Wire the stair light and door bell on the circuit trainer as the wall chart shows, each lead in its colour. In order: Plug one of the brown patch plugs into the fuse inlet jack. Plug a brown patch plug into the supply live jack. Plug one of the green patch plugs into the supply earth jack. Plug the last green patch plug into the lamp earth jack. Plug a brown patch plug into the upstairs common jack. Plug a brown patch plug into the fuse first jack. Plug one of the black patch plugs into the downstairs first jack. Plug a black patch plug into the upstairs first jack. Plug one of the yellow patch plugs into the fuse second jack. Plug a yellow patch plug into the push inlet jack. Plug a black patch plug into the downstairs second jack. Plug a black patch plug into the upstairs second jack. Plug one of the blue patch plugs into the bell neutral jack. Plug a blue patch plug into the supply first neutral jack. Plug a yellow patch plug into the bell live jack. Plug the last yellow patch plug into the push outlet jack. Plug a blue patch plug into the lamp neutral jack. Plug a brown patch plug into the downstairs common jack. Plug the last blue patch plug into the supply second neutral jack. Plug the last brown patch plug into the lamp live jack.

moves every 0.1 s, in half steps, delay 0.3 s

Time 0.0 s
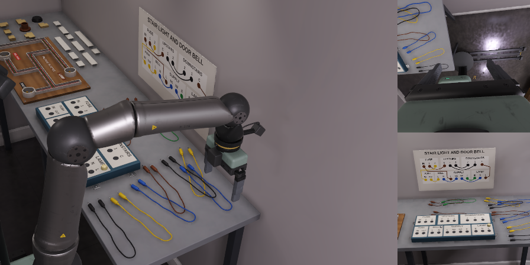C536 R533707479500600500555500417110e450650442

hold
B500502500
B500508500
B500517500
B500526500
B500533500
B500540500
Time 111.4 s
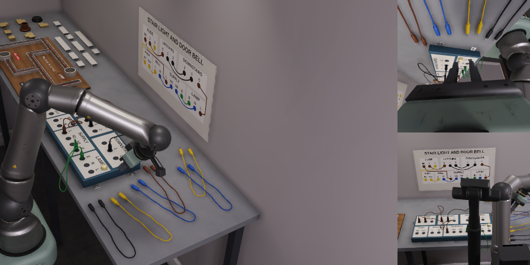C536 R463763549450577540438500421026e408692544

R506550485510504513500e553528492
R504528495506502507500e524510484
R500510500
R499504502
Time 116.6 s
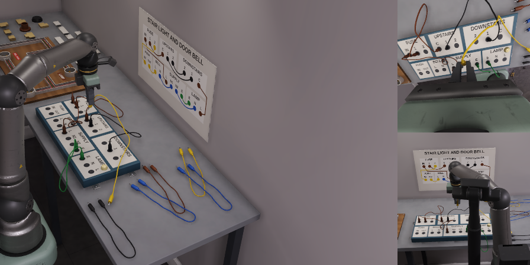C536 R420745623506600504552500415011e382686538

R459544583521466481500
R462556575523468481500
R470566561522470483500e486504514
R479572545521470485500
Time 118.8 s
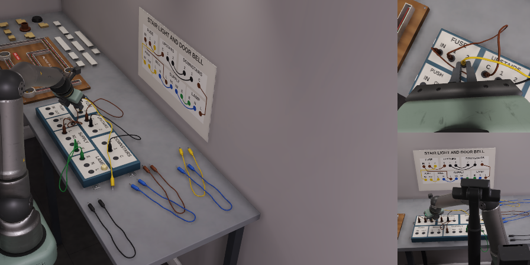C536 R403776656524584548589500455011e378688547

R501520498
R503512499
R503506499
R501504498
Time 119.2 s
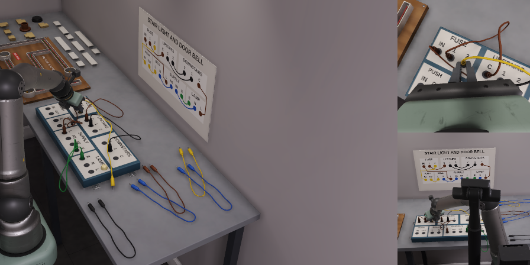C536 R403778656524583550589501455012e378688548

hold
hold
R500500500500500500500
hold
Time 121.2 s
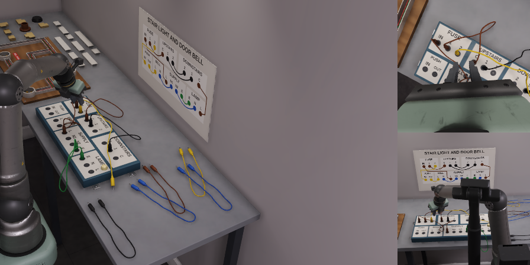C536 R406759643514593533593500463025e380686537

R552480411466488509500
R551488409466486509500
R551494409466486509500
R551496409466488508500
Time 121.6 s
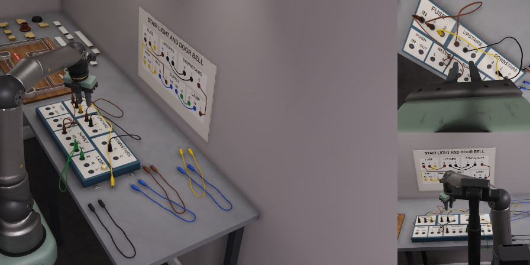C536 R417752625503599511596500472025e382686535

R551500409465488507500
R550502406463488506500
R550506406464486504500
R550510406466486503500
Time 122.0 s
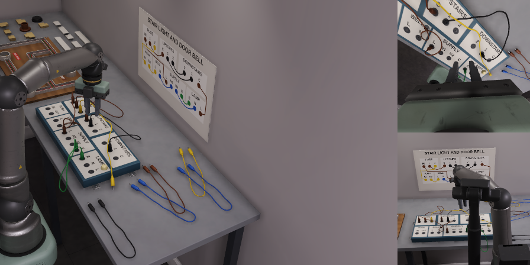C536 R428751605497599486598500482025e384686536

R549514408466488503500
R546520411464488502500
R544532415462486502500
R541548422465486501500
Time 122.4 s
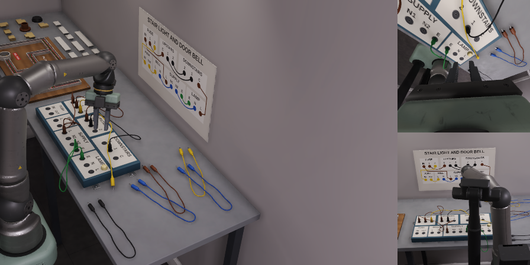C536 R440753582497591458600500493025e386686537

R533558436468488499500
R523564455470490498500e511510541
R514558478477490497500
R506538492486494498500
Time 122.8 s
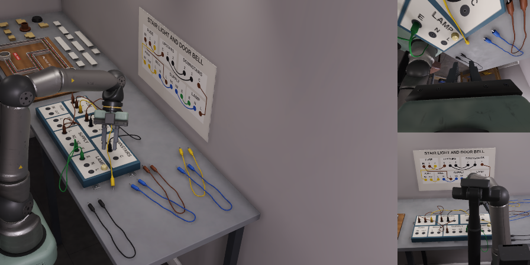C536 R447762567500579438600501501025e389687541

R502518496
R500506500
R499502502500498500500
hold
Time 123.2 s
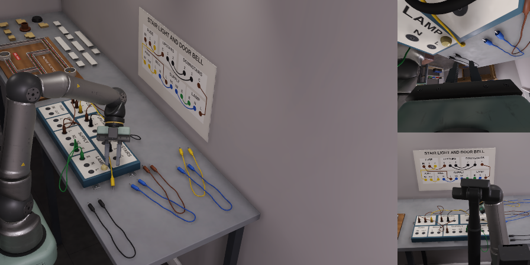C536 R449771564504571429600500506025e390689548

R500500500
hold
hold
R501500498504500500500
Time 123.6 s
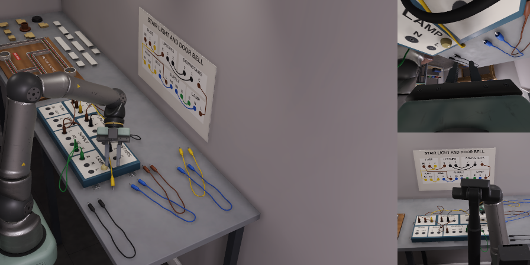C536 R449771564505571429600500507025e390689548

R501502498511496500500
R500506494517492501500
R501508492523490503500
R502510490529488503500
R502510490531486504500
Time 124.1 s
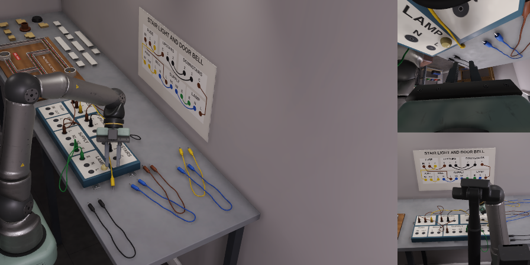C536 R449772564506576435600500510025e389688543

R500512489528488505500
R501516492524490506500
R502520496516494502500
R500524500
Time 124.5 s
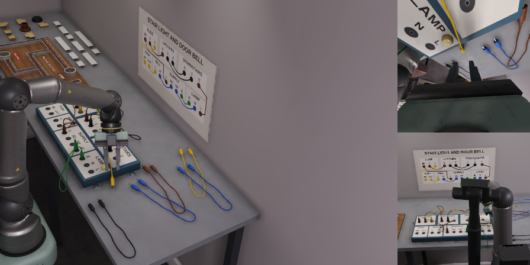C536 R450775561509588454598500519025e385686531

R499528502502498501500
R499530502
R497528501
R497526501
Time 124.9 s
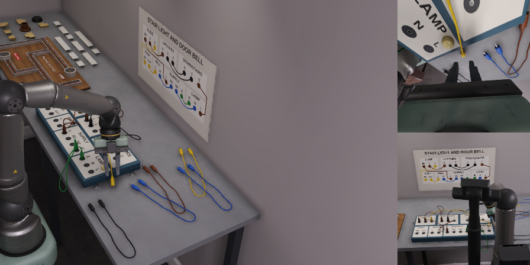C536 R450780561509591461597500522025e385685530

R499520502
R499512502
hold
hold
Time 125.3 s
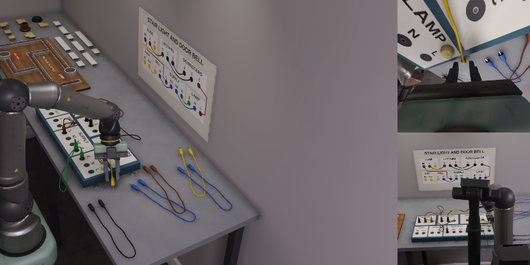C536 R450785561509591461597500522025e386686532

R500500500500500500475
hold
hold
hold
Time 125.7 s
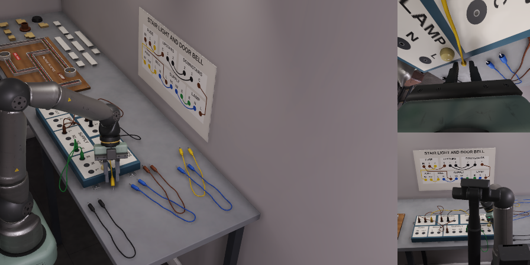C536 R449786561509591461597500522014e386686533

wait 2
R500484500502500501500
R499466502504500502500
R495440507510500502500
R492418514514500504500
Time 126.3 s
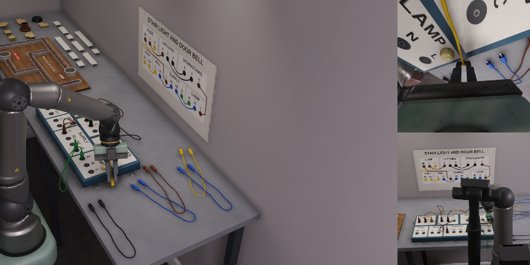C536 R449785562509592461597500522011e386686532

R485404524516502504500
R479406539516502504500
R472416556518500503500
R469426569518500503500
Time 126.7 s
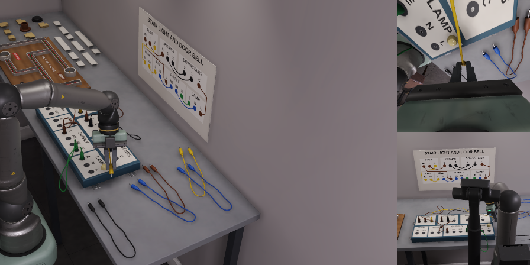C536 R448768565507595470598500522011e382685522

R466440581517500505500
R463452589517500505500
R462464595517500505500
R462472597520500504500
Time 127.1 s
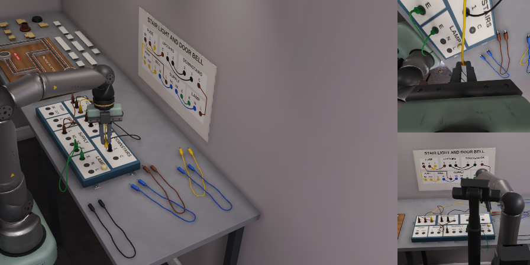C536 R441751579504598483598500522011e380685520

R461482599520500504500
R458488600518500503500
R458494601517500505500
R455498598519500506500
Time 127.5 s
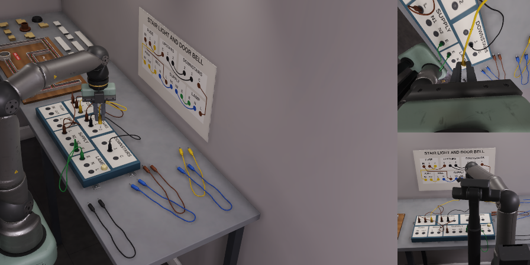C536 R431744603501600498598500522011e382685527

R449500596520500504500
R444502593518500503500
R439504589518500503500
R432508584520500504500
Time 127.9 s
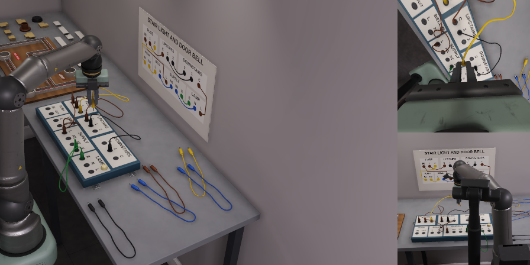C536 R420744625497599512598500522011e383686535

R426512578520500504500
R420516571520500504500
R414522561518500503500
R410528554518500503500
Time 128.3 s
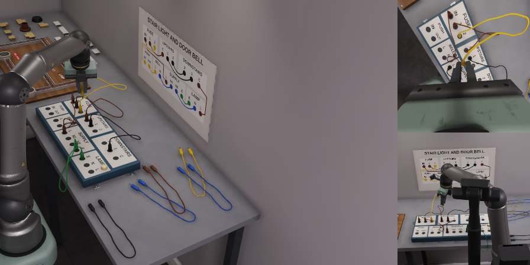C536 R407745642495597524598500522011e383687541

R408538544519500506500
R410546534519498506500
R418560524518498503500
R430572518518500503500
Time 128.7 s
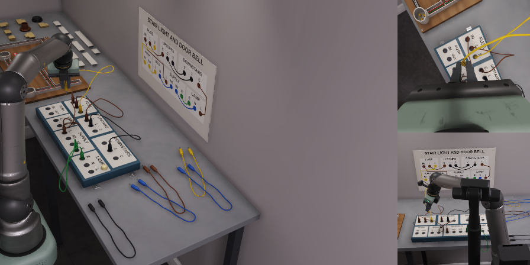C536 R384753655491592539598500522011e380687543

R450572511516500504500e485502505
R472564505512500503500
R488542502
R500522500504500502500
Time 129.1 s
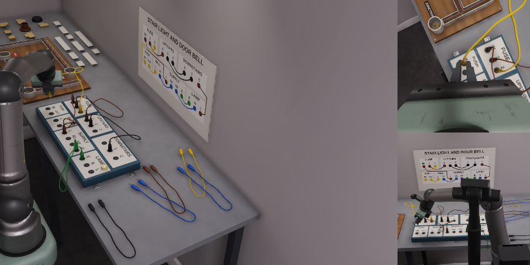C536 R372766658489587549598500522011e377687544

R501510498502500501500
hold
hold
hold
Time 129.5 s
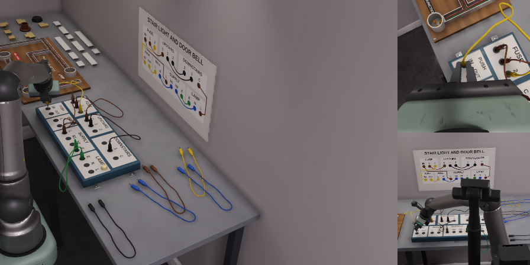C536 R370773658488585552598500522011e377688545

R500504500
R500508500
R498514499
R498516499
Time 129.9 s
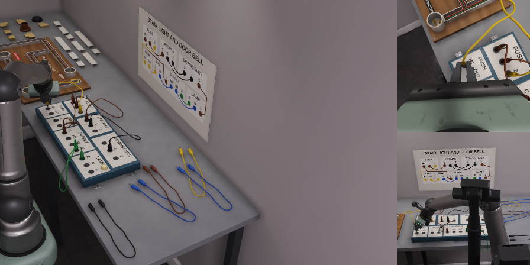C536 R370773658488585552598500522011e377688545

R500518500
R500520500
R500524500
R500528500
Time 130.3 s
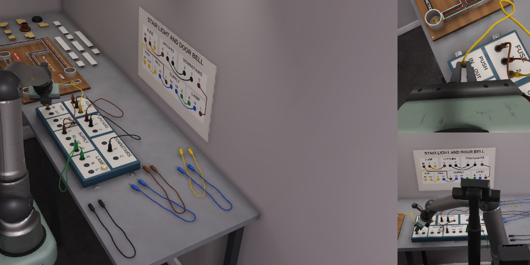C536 R370776658488584552598500522011e377688546

R500528500
hold
R498510499
R498504499
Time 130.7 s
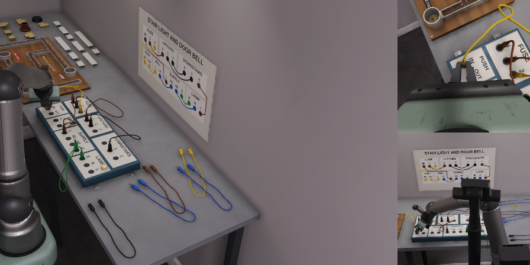C536 R370778658488584554598500522012e377688547

R500502500
hold
hold
R498502499498500499514
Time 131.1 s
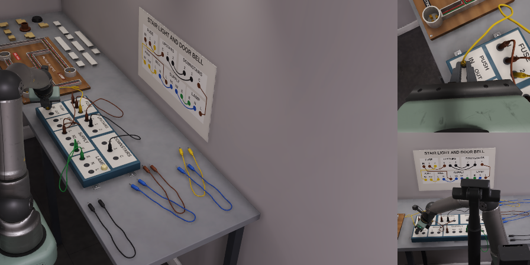C536 R370778658488584552598500522011e377688547

hold
R500500500500500500500
hold
R502494494
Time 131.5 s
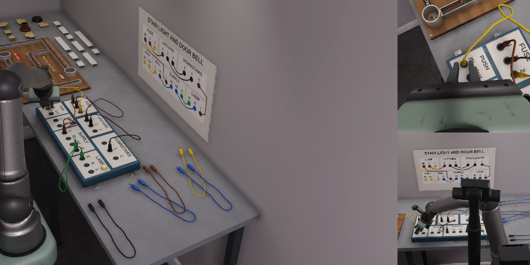C536 R370779658488585552598500522025e377688547

R504484484
R511468468496506500500
R520454452490520498500
R530448434482534497500
